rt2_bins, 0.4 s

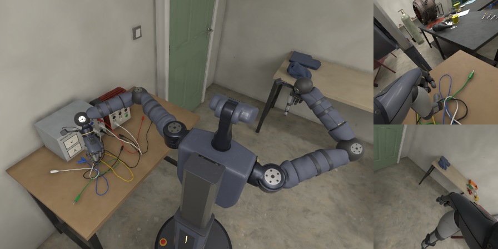R 506 -186 397, 0 0 -100, 100 0 0, 96, tips 15 -12 123, 21 106 124, 4 106 125, -13 107 122, -28 104 102. L -146 585 130, -20 4 -98, 21 98 0, 6, tips 18 -32 106, 18 -62 108, 6 -44 75, -10 -40 66, -21 -39 60. Base. Camera -583 -149 1107, 66 32 -68, 49 -87 7

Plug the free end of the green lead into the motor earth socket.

0 128 128 128 128 128 128 0 128 128 128 128 128 128 128 128 128 128 128 128 128 128 128 73 122 105 127 128 181 239 128 128 128 128 128 128 128 128 128 128 128 128 128 128 128 128 128 128
